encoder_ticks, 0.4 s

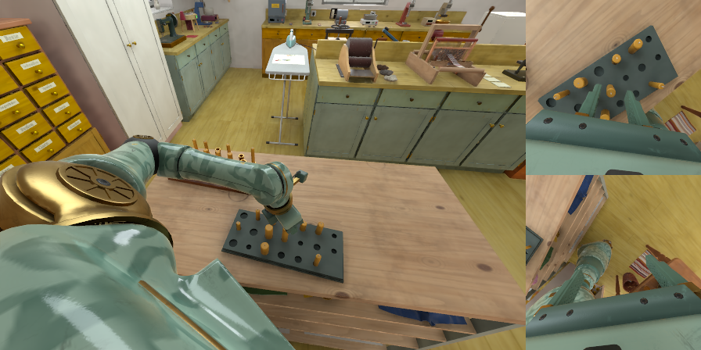R joints 142 74 -119 125 -110 121 -172, 329 -336 368, 0 1 -100, 0 -100 -1, 110. L joints 40 61 -61 131 74 -95 79, 371 239 111, 30 -7 -95, -25 -97 -1, 42. Torso joints 432. Base. Camera 95 59 613, 50 51 -70, 71 -70 0
3664,2893,700,3474,791,3427,89,110,2508,2738,1349,3536,2890,970,2944,42,432,0,0,2048

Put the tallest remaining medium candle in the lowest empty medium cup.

3664,2893,700,3474,791,3427,89,110,2495,2741,1347,3530,2874,987,2934,42,432,0,0,2048
